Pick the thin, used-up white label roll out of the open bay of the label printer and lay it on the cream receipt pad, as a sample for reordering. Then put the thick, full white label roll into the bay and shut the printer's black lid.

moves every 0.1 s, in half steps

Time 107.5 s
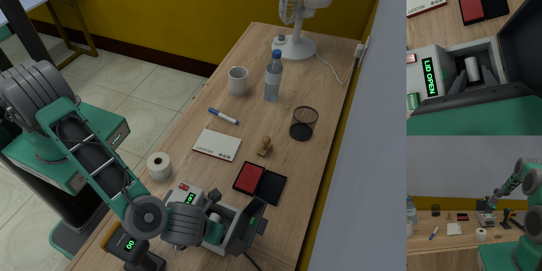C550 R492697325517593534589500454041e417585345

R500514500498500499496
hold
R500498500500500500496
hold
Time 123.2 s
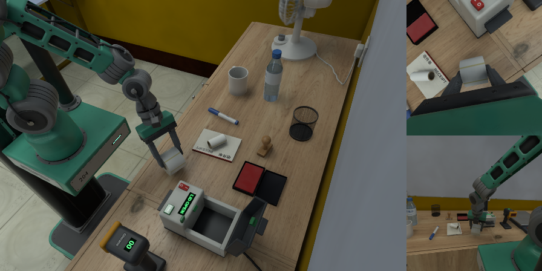C550 R461687380523593472422500437062e383558391

R515392476498490499500
R517400473497488500500
R526410464498488499500
R529426452498488499500
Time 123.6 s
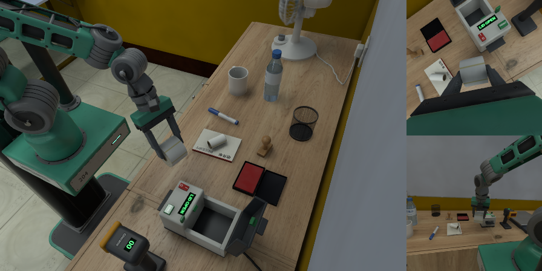C550 R464667373526593474428500430062e369556388

R538442441498486499500
R545456431497484498500
R550470420498482496500
R553480415498482496500
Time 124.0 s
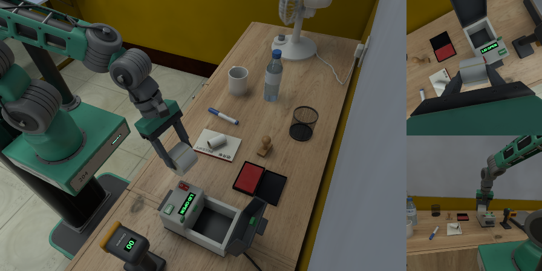C550 R474659358530592476437500422062e371555388

R557486410497480498500
R557490410495480496500
R554496411498482496500
R553506413498484496500
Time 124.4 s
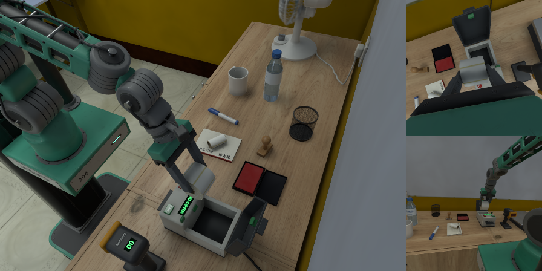C550 R485658339534592480449500414062e382556385

R552528417498486496500
R547542428498490496500
R529532457497494498500
R511512485498498499500
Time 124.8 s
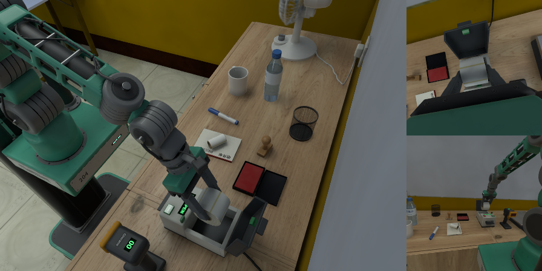C550 R493665326536591481455500411062e394560377

hold
hold
R499532502
R500564500
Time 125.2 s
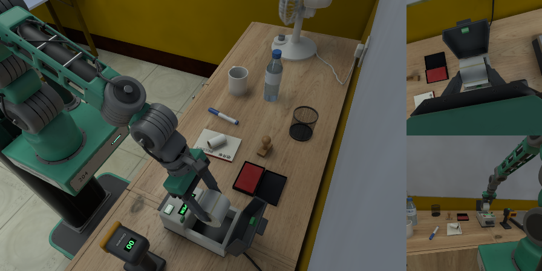C550 R493669326536591481455500411062e395560376

R500582500
R500578500500500497500
R497566500
R498552499
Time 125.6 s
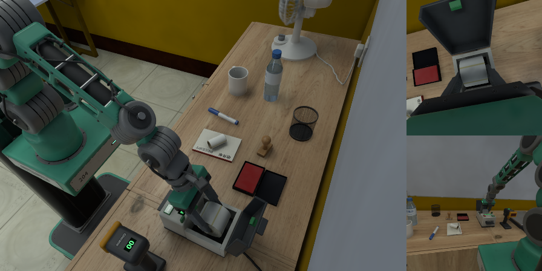C550 R493684326537591481455500411062e402564373

R500536500
R500524500500500500510
R499512502500500500507
hold
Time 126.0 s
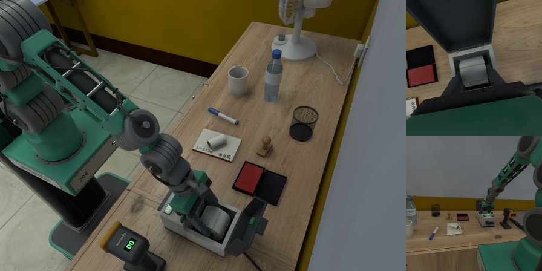C550 R493689326537591481455500411062e405566371

hold
hold
hold
hold
